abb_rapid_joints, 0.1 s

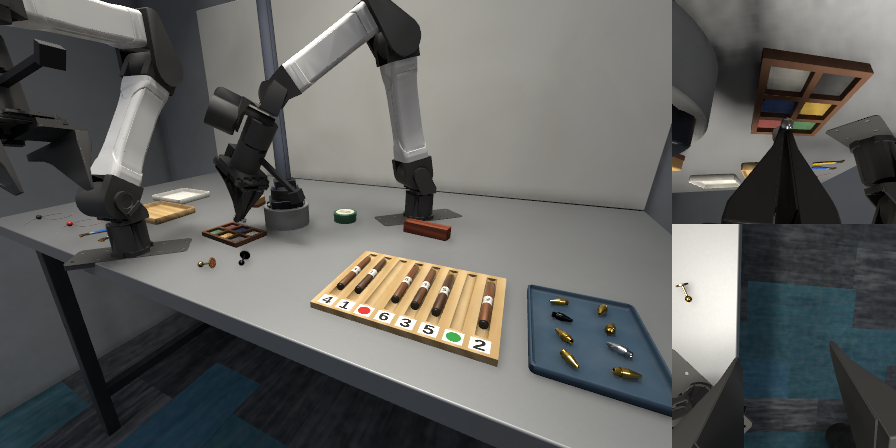R joints -33 -34 124 82 71 87, 234 -300 166, 29 19 -94, 85 -50 17, 75. L joints 91 12 113 28 73 -47, 37 -98 42, -30 -44 -85, 65 -75 16, 2. Camera 688 -72 238, -91 25 -33, 27 96 -2
T_ROB_R: MoveAbsJ [-33.5,-34.4,123.7,82.1,71.5,86.7], vmax, fine, tool0;
T_ROB_R: g_MoveTo 75.0;
T_ROB_L: MoveAbsJ [90.6,11.9,112.6,27.8,73.1,-47.0], vmax, fine, tool0;
T_ROB_L: g_MoveTo 1.9;

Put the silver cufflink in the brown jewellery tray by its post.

T_ROB_L: MoveAbsJ [91.3,13.9,111.3,28.2,72.6,-48.8], vmax, fine, tool0;
T_ROB_L: g_MoveTo 0.1;
